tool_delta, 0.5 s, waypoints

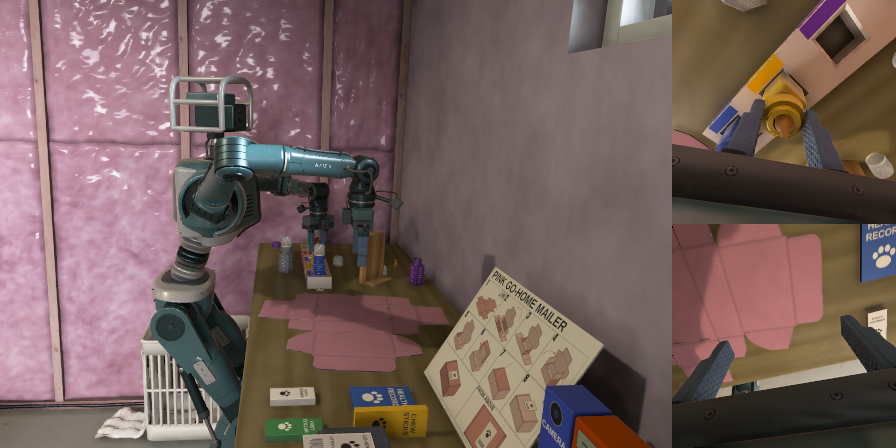R 69 342 1271, 0 100 0, 6 0 -100, 110. L -51 494 1909, 0 100 0, 79 0 62, 39. Base. Camera 1424, 1 21 98, 100 -4 0

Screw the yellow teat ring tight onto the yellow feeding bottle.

R500500500 L499500500500500500511
